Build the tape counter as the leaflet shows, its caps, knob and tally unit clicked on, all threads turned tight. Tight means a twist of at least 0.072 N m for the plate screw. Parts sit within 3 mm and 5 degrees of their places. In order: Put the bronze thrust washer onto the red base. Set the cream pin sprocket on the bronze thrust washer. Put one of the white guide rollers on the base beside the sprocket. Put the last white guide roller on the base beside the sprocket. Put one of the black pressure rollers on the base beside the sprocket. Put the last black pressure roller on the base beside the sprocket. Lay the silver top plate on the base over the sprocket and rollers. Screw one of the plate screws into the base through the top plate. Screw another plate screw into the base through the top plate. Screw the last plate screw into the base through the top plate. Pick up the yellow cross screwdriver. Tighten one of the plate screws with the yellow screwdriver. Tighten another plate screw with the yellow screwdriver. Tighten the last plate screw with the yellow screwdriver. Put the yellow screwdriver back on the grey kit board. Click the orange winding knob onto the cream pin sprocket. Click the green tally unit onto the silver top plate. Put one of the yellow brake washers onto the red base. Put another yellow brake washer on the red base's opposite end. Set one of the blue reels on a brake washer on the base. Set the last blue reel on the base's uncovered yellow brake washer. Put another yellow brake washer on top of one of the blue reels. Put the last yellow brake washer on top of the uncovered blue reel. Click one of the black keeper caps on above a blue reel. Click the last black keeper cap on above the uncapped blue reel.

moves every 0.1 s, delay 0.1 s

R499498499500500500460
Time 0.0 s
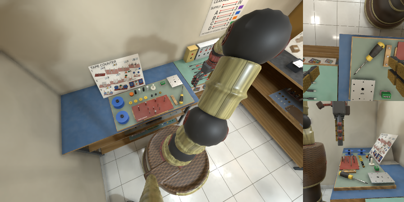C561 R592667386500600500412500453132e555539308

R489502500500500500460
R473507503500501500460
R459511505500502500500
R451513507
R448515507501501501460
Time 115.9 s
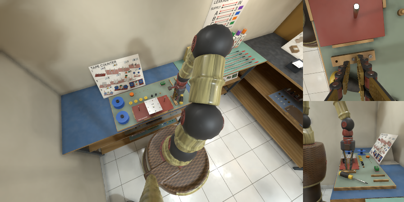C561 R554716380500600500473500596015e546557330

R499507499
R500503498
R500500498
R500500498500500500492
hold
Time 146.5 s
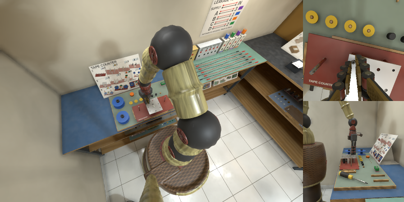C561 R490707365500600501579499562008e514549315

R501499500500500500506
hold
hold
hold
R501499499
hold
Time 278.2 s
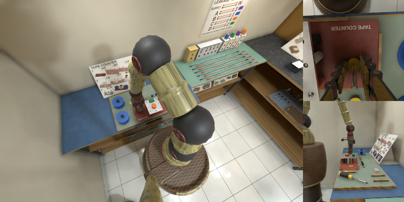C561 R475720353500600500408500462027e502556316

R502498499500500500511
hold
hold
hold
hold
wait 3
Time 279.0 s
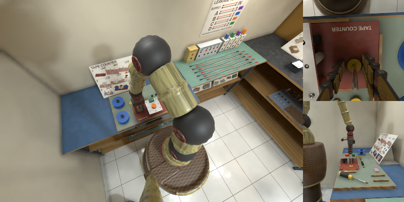C561 R475720353500600500408500462039e502556317

R500498500
R501495500
R501491500
R501484500
R501477499
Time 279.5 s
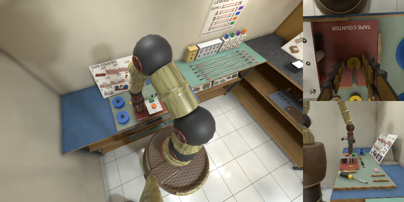C561 R475716353500600500408500462039e503554314

R500464498
R496454497500499500500
R485456491500496500500
R471466484499493500500
R460485479499491500500
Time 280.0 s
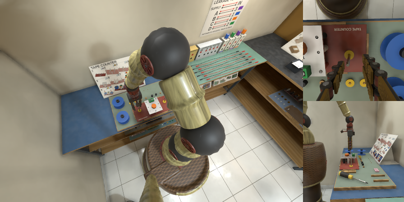C561 R468696349500600501410500457039e508543301

R455502476500490500500
R454512474500489500500
R458515475499489501500
R468514480499492501500
R479512487500495501500
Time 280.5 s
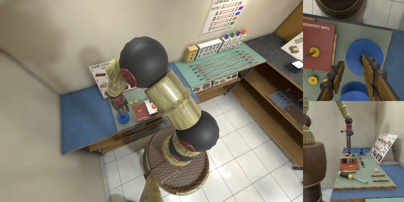C561 R446701337501600501419501441039e496548299

R490507493500497501500
hold
hold
hold
R500507500
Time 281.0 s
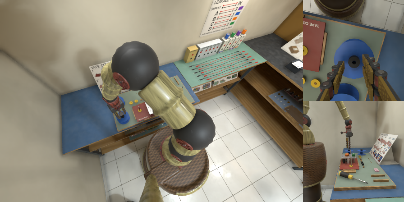C561 R443703335500600501421501439039e493549299

R500514500
R501514500
R501509500500500501500
R501504499
hold
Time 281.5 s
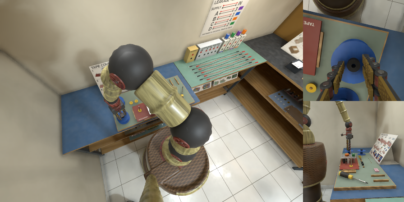C561 R443710335500600501421500439039e490553302

hold
R501498500500500500461
hold
hold
hold
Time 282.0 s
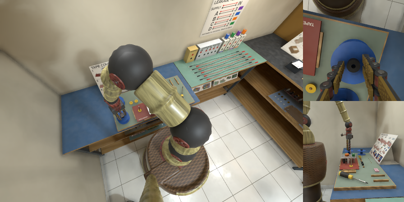C561 R443710335500600501421500439039e489553302

hold
hold
hold
hold
hold
hold
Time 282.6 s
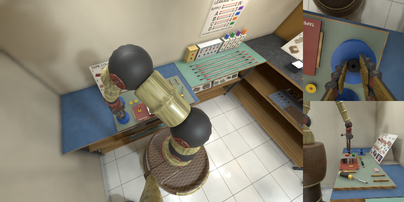C561 R443710335500600501421500439026e489553302

hold
hold
R501493499
R502487499
R502481500
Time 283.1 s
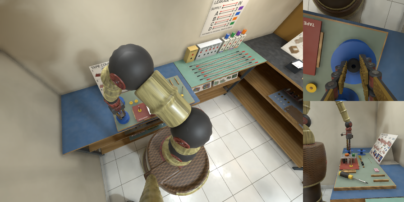C561 R443707335500600501421500439026e491551301

R504477501
R509469504500502500500
R516462508500504500500
R527463513499506500500
R536469518500508499500
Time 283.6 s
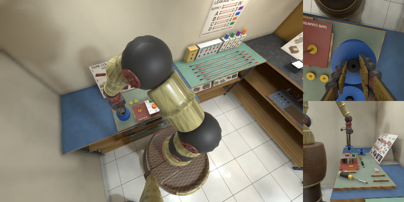C561 R450691339499600500417499443026e504542296

R541476521500509499500
R542481522500509499500
R541488521500509499500
R538493519501509499500
R529502514501507498500
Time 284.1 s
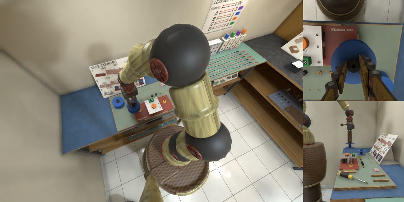C561 R470683350499600500409499458026e516538294

R518510509501504498500
R509509504
hold
hold
R502498500500500501500
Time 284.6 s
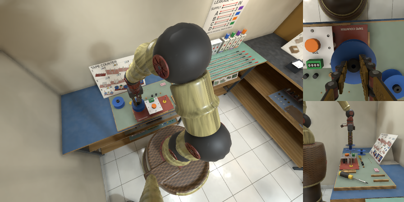C561 R475686352501600501408501462026e516539296

hold
hold
hold
R501498499
R501499499
R501502499
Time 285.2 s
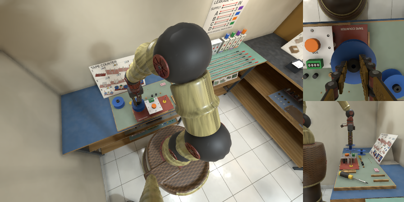C561 R475686352500600501408500462026e516539296

R502504500
R502506500
R501510500
R501516499
R502519499
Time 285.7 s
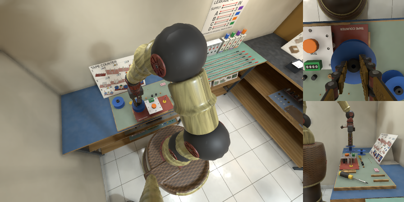C561 R475691353500600501408500462026e513541300

R502520499
R502521499
R502521499
R501518499
R501513499
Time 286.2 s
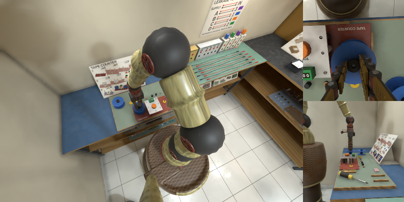C561 R475703352500600501408500462026e508547307

R501507499
R502502500
hold
hold
R501498499500500500514
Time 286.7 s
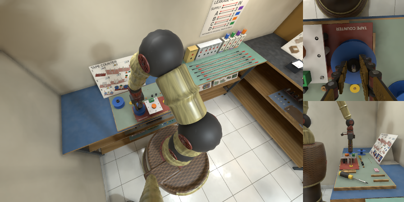C561 R475707352500600501408500462026e507548308

hold
hold
hold
hold
hold
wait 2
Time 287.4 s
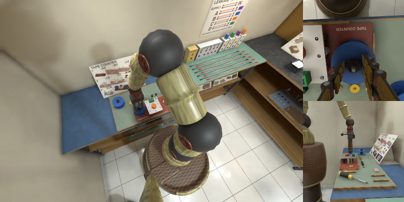C561 R475706352500600501408500462040e507548308

hold
R501495500
R501489500
R500483500
R498479501
R486479505500498500500
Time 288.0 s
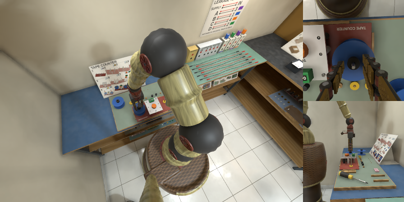C561 R475702353500600501408500462040e510545305

R470482511500495500500
R458491516500493500500
R453500518499492500500
R451506518499492500500
R451507518500492501500
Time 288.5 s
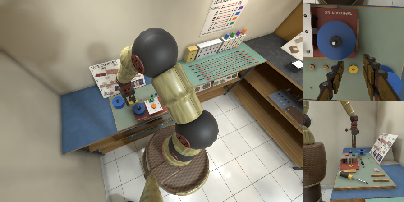C561 R455697360501600500413501452040e498550310

R453507518501492501500
R455508517501492501500
R463509513500493502500
R474509510500496502500
R487505505501498501500
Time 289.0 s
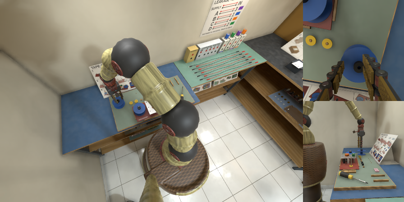C561 R431702368501600500420500440040e485560317

R497500502501499501500
hold
hold
R501506499
R501514499
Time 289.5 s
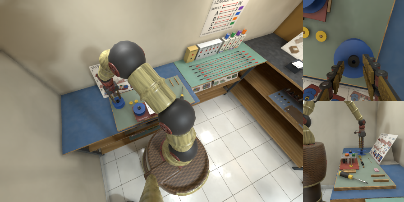C561 R429703370500600501421500439040e483562318

R502514499
R502509500
R502504499
R502500499
hold
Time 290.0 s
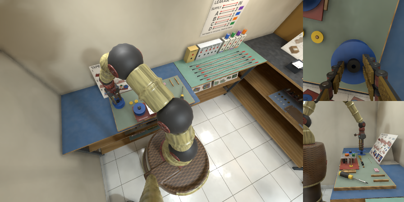C561 R429710369500600501421500439040e482564319

R501498500500500501460
hold
R501498500500500500500
hold
hold
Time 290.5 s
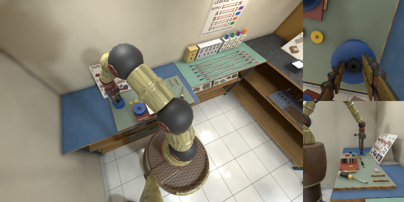C561 R429709369500600501421500439030e482564320

hold
hold
hold
hold
hold
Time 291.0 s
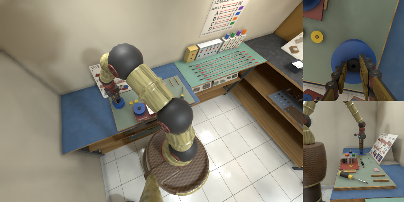C561 R429709369500600501421500439025e482564320

R502493499
R502486499
R502479500
R504474500
R513467500500501500500
R525462501500502500500
